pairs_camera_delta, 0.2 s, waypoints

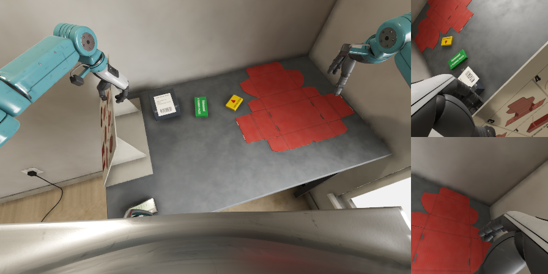R 404 -177 609, -3 60 80, 25 -77 59, 94, tips 15 -8 124, 21 101 126, 4 101 125. L -322 -134 670, -51 47 72, -81 2 -58, 28, tips 15 -25 124, 21 -68 125, 4 -68 125. Base. Camera 1606, 0 -50 -86

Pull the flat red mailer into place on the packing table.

R: position x=+0 y=+0 z=+0 grip=+1 thumb thumb_x=+0 thumb_y=+1 thumb_z=+0 index index_x=+0 index_y=+0 index_z=+0 middle middle_x=+0 middle_y=+0 middle_z=+1 | L: position x=+16 y=-19 z=-21 grip=+5 thumb thumb_x=+0 thumb_y=+3 thumb_z=+0 index index_x=+0 index_y=-3 index_z=+0 middle middle_x=+0 middle_y=-3 middle_z=+0 | base forward=+0 left=+0 turn_left=+0.0
